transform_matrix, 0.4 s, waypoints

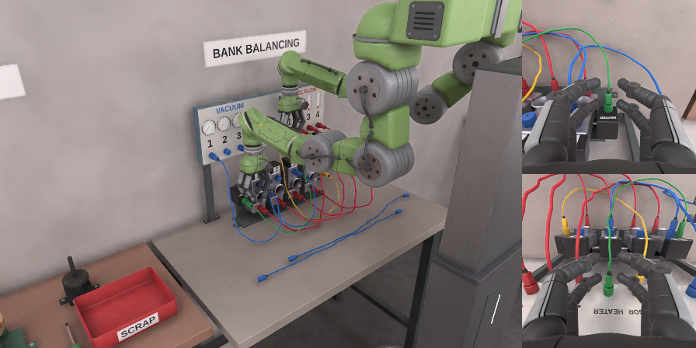R 627 -10 1079, -2 0 -100, -5 100 0, 23, tips 18 -19 147, 18 20 147, -18 20 147, -18 -19 147. L 532 223 946, -2 0 -100, 0 100 0, 23, tips 18 19 147, 18 -20 146, -18 -20 147, -18 20 147. Base. Camera -441 892 1590, 73 -52 -43, -59 -81 -3
right matrix: -0.998 -0.051 -0.021 0.627 -0.051 0.999 -0.001 -0.010 0.021 0.000 -1.000 1.079; gripper: 0.023; thumb: 0.018 -0.019 0.147; index: 0.018 0.020 0.147; middle: -0.018 0.020 0.147; ring: -0.018 -0.019 0.147
left matrix: -1.000 0.001 -0.016 0.532 0.001 1.000 0.002 0.223 0.016 0.002 -1.000 0.946; gripper: 0.023; thumb: 0.018 0.019 0.147; index: 0.018 -0.020 0.146; middle: -0.018 -0.020 0.147; ring: -0.018 0.020 0.147
base: 0.000 0.000 0.000

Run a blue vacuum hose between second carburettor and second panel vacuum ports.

right matrix: -0.998 -0.051 -0.023 0.625 -0.051 0.999 -0.001 -0.011 0.023 0.000 -1.000 1.079; gripper: 0.024; middle: -0.018 0.019 0.147
left matrix: -1.000 0.000 -0.016 0.530 0.000 1.000 0.002 0.222 0.016 0.002 -1.000 0.947; gripper: 0.024; middle: -0.018 -0.021 0.147; ring: -0.018 0.019 0.147
